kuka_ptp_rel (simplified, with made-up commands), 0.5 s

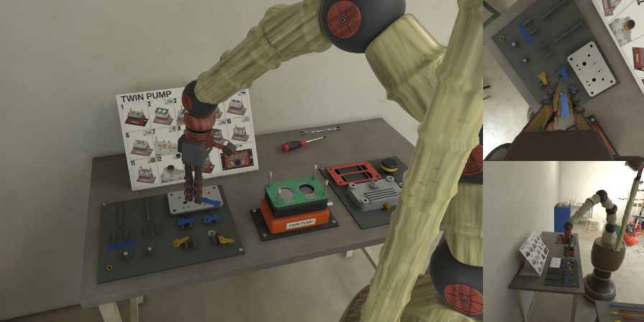R joints -40 18 27 86 6 44 -30, 493 419 928, 1 11 -99, 91 -41 -4, 14. Torso joints 175. Base. Camera -275 417 1582, 80 -12 -59, -15 -99 0

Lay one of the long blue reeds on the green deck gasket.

PTP_REL {A1 8.55, A2 -8.08, A3 -0.58, A4 6.77, A5 -2.46, A6 4.21, A7 21.97}
GRIP(11.3)
